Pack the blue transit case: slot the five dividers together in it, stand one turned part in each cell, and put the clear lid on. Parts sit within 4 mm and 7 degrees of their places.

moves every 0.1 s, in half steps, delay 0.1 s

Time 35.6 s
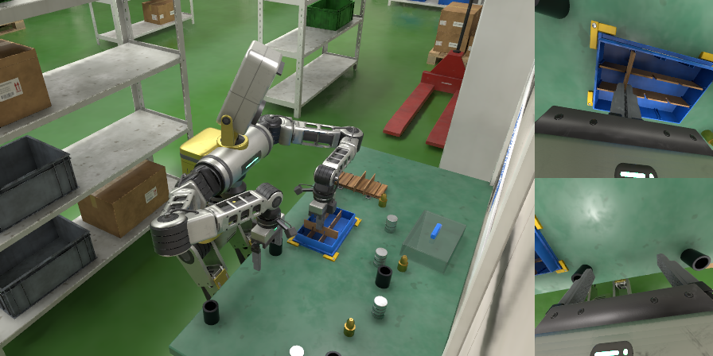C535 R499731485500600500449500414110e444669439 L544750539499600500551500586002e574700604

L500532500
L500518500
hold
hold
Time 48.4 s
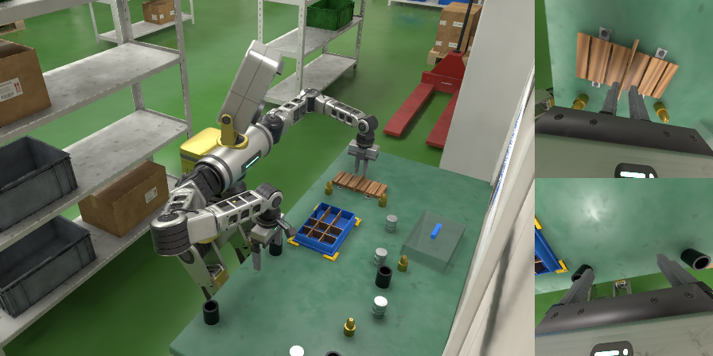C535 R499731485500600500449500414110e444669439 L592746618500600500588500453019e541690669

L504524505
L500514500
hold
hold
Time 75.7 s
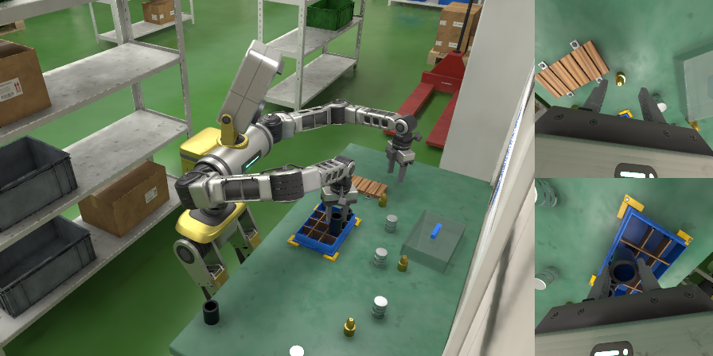C535 R557741538500600501401500484044e511667486 L618731590500600500533500406055e567689640

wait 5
R499512498
R498526499e503506503
R498538499
R498540501
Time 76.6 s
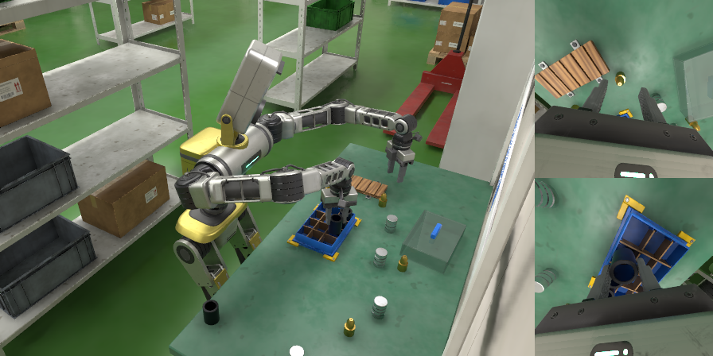C535 R557744538500600501401500484044e511668486 L618731590500600500533500406055e567690640

R500538500
R500530500
R500516500
hold
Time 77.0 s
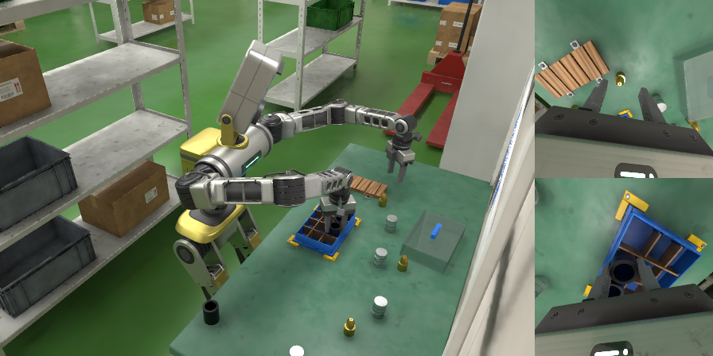C535 R557752538500600501401500484044e513672487 L618731590500600500533500406055e567690640

hold
R500500500500500500516
hold
hold
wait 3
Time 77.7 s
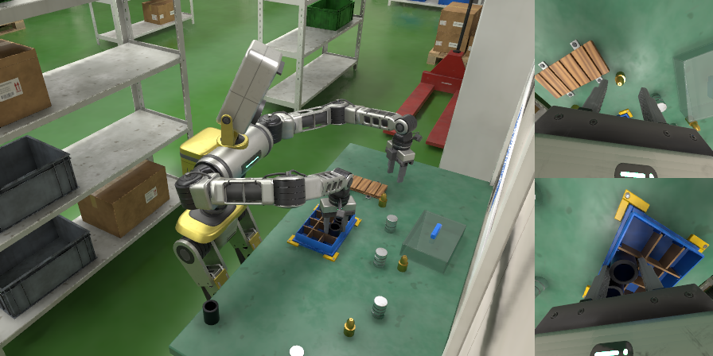C535 R557753538500600500401500484060e513673487 L618731590500600500533500406055e567690640

hold
hold
R498484501
R498454499
R481440485
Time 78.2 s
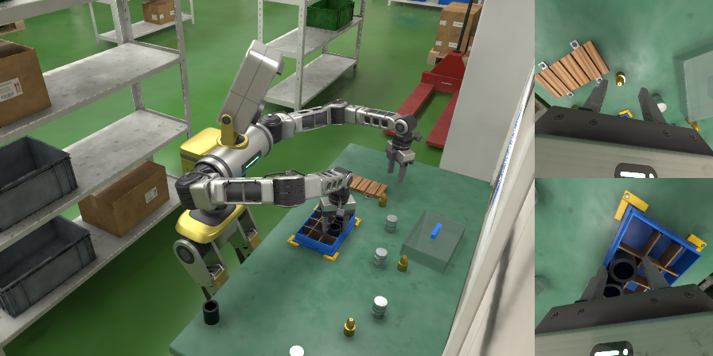C535 R557750538500600501401500484060e513672487 L618731590500600500533500406055e567690640

R455448461
R434464442502500501500
R423480433e440468421
R420492429504500501500e434476421
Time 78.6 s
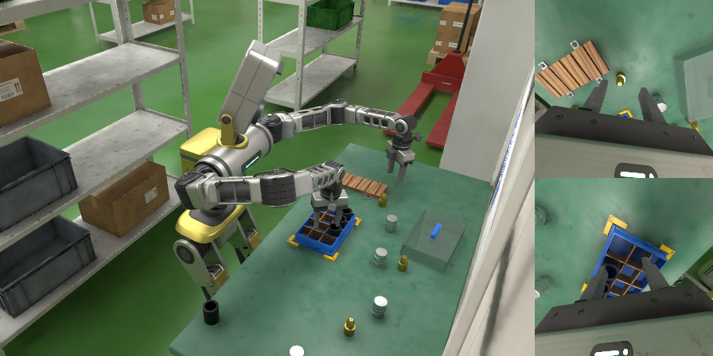C535 R546740529500600502401500484060e505664477 L618731590500600500533500406055e567690640

R418498430e428484423
R418500430502500501500e423490426
R418500430503500503500e418496430
R420500429503500503500e410504432
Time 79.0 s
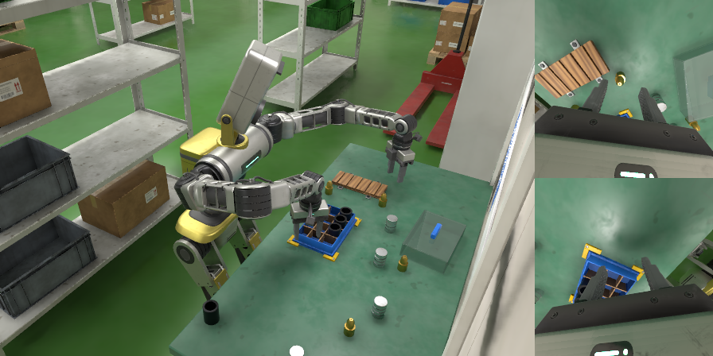C535 R529740514500600504401501484060e490660460 L618731590500600500533500406055e567690640

R419502427502500501500e399506437
R417500428502500501500
R418500430
R420500429502500501500
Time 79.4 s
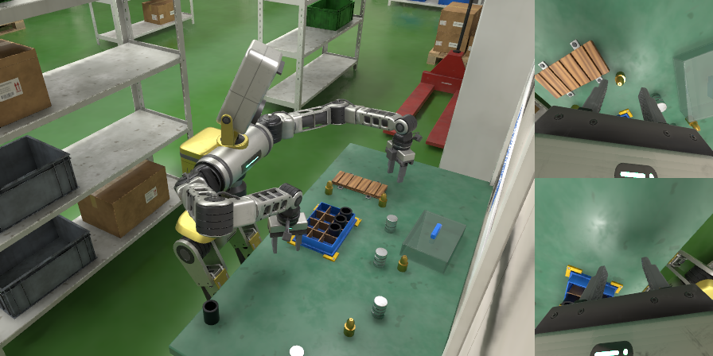C535 R511739499500600507401501484060e468661446 L618731590500600500533500406055e567690640

R419500427
R417502428503500503500
R418502430
R419500427502502501500
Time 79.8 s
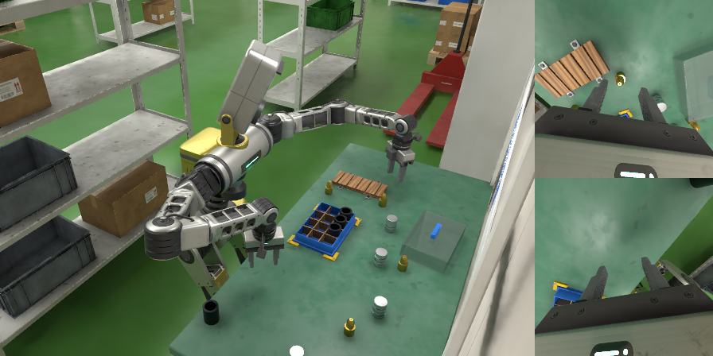C535 R494740484499600510401501484060e439671438 L618731590500600500533500406055e567689640

R419500427
R417500428501500504500
R417502428501500504500
R422504431503500503500e411572561
